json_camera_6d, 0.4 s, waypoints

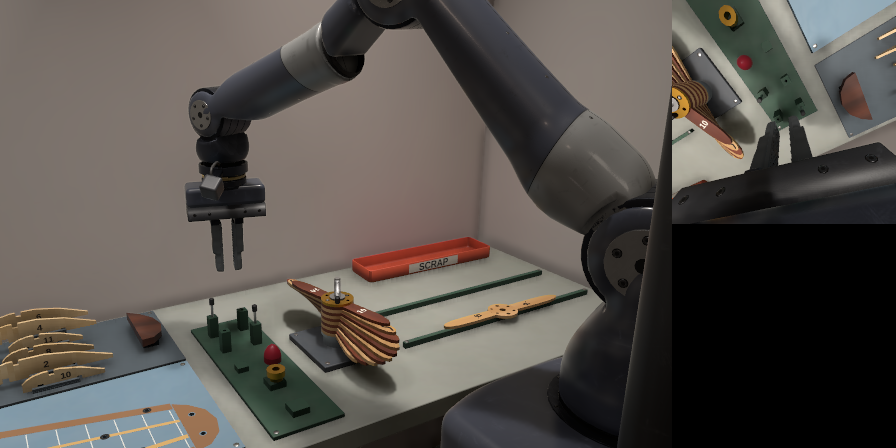R -161 56 958, 0 95 30, -96 8 -26, 15. Base. Camera 476, 0 -95 -30
{"arm": {"position": [-0.161, 0.056, 0.958], "rotation": [0.269, 0.294, -0.917, -0.963, 0.082, -0.256], "gripper": 0.015}, "base": [0.000, 0.000, 0.000]}

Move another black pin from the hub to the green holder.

{"arm": {"position": [-0.032, 0.058, 0.924], "rotation": [-0.224, 0.294, -0.929, -0.974, -0.067, 0.214], "gripper": 0.015}, "base": [0.000, 0.000, 0.000]}
